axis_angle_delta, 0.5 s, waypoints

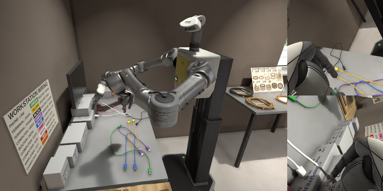R 731 -271 150, 54 1 -84, -1 100 0, 5, tips 16 35 134, 17 64 136, 7 49 68, -11 47 60. L 485 118 283, 8 -6 -100, 57 82 0, 19, tips 15 -26 134, 16 -76 135, 7 -47 80, -11 -43 71. Base. Camera 509 990 776, -13 -90 -42, -99 13 1

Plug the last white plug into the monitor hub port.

right position: 0.7 0.1 -2.9; rotation: -0.50 -0.05 -0.86 0.3; gripper: 0.0; thumb: 0.3 1.2 -0.3; index: 0.2 -1.1 -0.3; middle: 0.0 0.0 0.0; ring: 0.0 -0.1 0.0
left position: 0.0 0.0 0.0; rotation: -0.15 0.98 0.10 0.1; gripper: 1.8; thumb: 0.0 0.1 0.0; index: 0.0 0.0 0.0; middle: 0.0 0.0 0.0; ring: 0.0 0.0 -0.1
base: 0.0 0.0 0.0
